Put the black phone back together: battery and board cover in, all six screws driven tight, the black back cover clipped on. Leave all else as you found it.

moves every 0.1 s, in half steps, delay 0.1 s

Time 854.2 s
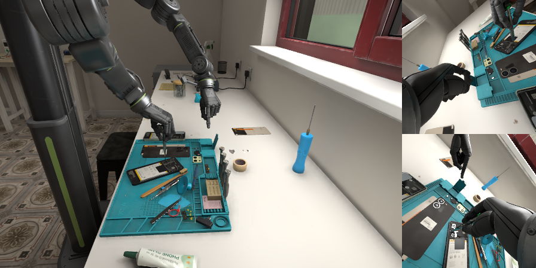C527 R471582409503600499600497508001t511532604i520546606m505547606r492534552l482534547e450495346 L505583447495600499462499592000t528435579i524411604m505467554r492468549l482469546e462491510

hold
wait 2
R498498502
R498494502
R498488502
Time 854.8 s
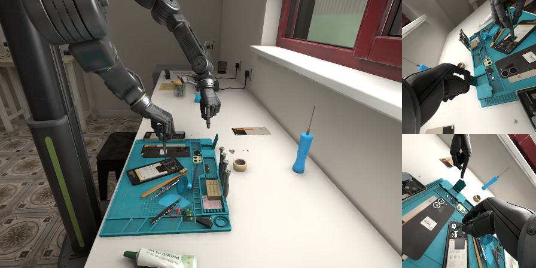C527 R471582409503600499600497508002t511532604i520546606m505547606r492534552l482534547e450495345 L505583447495600499462499592000t528435579i524411604m505467554r492468549l482469546e462491510

R498484502500498498500
R498486502500484498500
R496492499500464500500
R496496497500448500500e519464481
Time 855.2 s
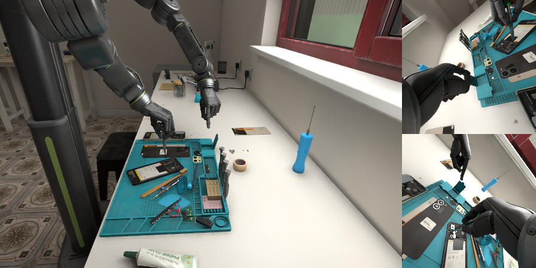C527 R471580409504600499599497515002t512532604i520546606m505547606r492534552l482534547e451493344 L505583447495600499462499592000t528435579i524411604m505467554r492468549l482469546e462491510

R498498498500438500500
R500498498502430500500
R500498498502424500500
R501498496500414500500
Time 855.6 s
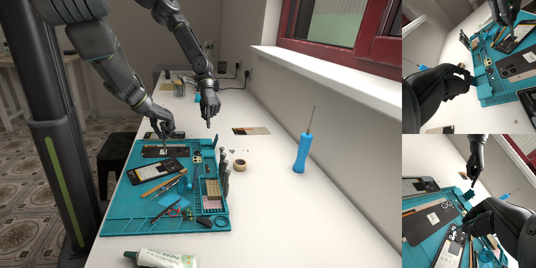C527 R471580408503600501587497550002t512532604i520546606m505547606r492534552l482534547e454487340 L505583447495600499462499592000t528435579i524411604m505467554r492468549l482469546e462491510

R499498496500404500500
R501498496500394500500
R501500496500384500500
R504498499500376500500
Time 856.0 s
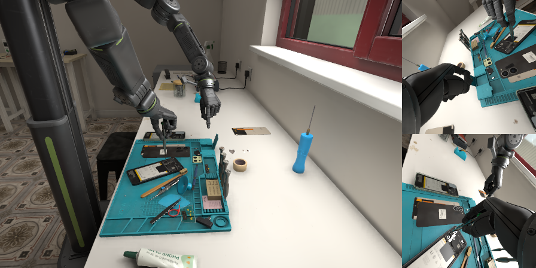C527 R471580408503600502547497588002t512532604i520546606m505547606r492534552l482534547e458480338 L505583447495600499462499592000t528435579i524411604m505467554r492468549l482469546e462491510

R506498501502368500500
R508496501502360500500e602472557
R508498499500356502500e599482568
R509498497498352502500e593492579
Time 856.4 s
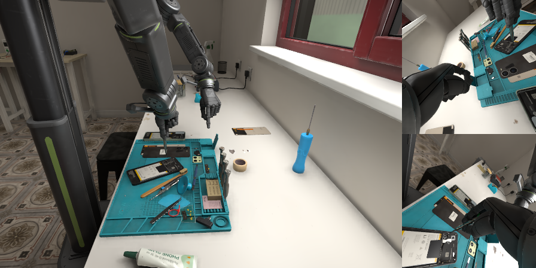C527 R472580409501600505474495596002t512532604i520546606m505547606r492534552l482534547e472476345 L506583447495600499462499592000t528435579i524411604m505467554r492468549l482469546e462491510

R507500497496352499500
R506498501496354499500e573512590
R506498503496358499500
R505498507496364499500
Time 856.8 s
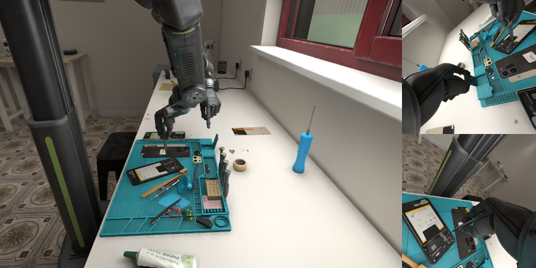C527 R473580408497600503412496548002t512532604i520546606m505547606r492534552l482534547e484477358 L506583447495600499462499592000t528435579i524411604m505467554r492468549l482469546e462491510

R505498509498370500500e545522590
R503498509498380500500
R499500508498388500500
R499500508498398500500
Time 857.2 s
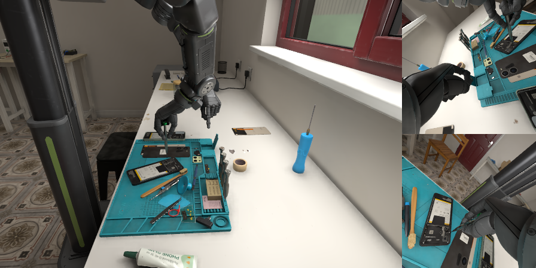C527 R474580408496600501402496482002t512532604i520546606m505547606r492534552l482534547e491479371 L506583447495600499462499592000t528435579i524411604m505467554r492468549l482469546e463491510

R496498510500408500500
R496498510500418500500
R497498508500426500500
R497500506500432498500
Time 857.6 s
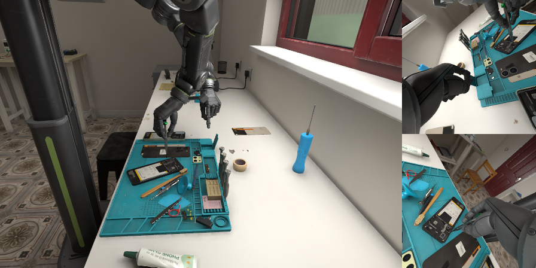C527 R473580409496600499422496438002t512532604i520546606m505547606r492534552l482534547e494480382 L506583447495600499462499592000t528435579i524411604m505467554r492468549l482469546e463491510

R495498505500440498500
R495498503500458500500
R495498503498478500500
R498500502
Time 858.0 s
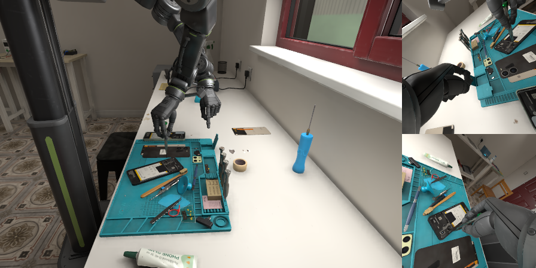C527 R473580410497600498441497419002t512532604i520546606m505547606r492534552l482534547e496480387 L505583447495600499462499592000t528435579i524411604m505467554r492468549l482469546e463491510

hold
hold
hold
hold
R493488493500510498500
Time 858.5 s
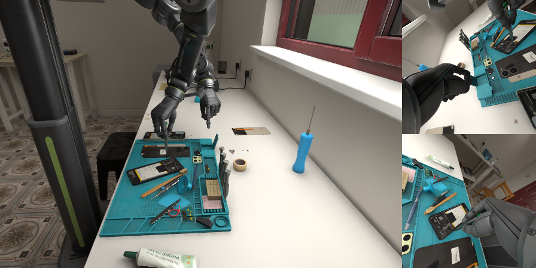C527 R473580410497600497442496419002t512532604i520546606m505547606r492534552l482534547e496480388 L506583447495600499462499592000t528435579i524411604m505467554r492468549l482469546e463491510

R486476484498520498500
R477464466498536498500
R468458448498552498500
R456466422498566498500e465472375
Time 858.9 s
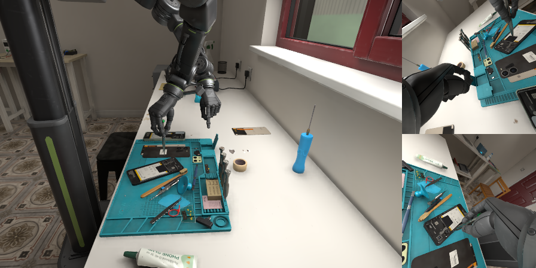C527 R471576405498600497429497429002t512532604i520546606m505547606r492534552l482534547e495477380 L506583447495600499462499592000t528435579i524411604m505467554r492468549l482469546e463491510

R447478402498578500500e435480346
R439488389498584500500e403488331
R438494381498586500500e386482336
R438500381500586500500
